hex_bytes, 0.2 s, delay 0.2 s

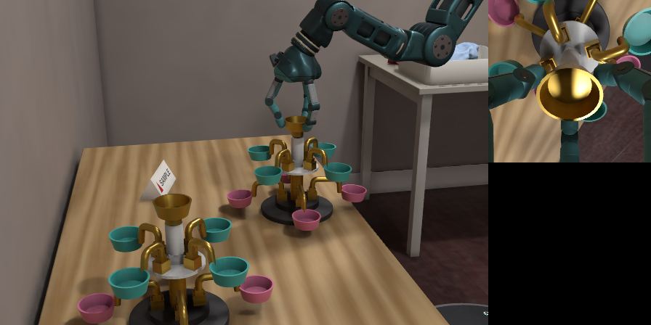R 108 385 1331, 0 100 -1, 100 0 1, 51, tips 0 -33 152, 29 17 153, -30 17 153. Base. Camera 598, -1 34 94, 100 2 0

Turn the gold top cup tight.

8047FD8078017F3D51C648008167FC7EC7F47FD81C7F27F9800800800
